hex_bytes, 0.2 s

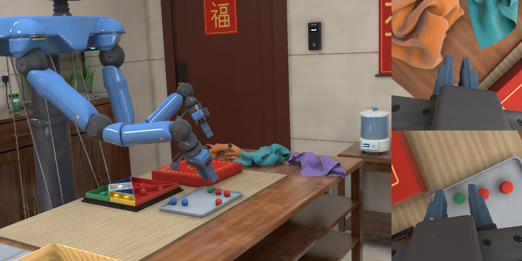R 21 495 1804, 41 85 33, 63 0 -77, 34. L 36 434 2312, 44 90 1, -2 2 -100, 13. Base. Camera 1386, -1 18 98, 100 6 0

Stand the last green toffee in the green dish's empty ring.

7D8804841800800800A30800800800800800800DB5800800800
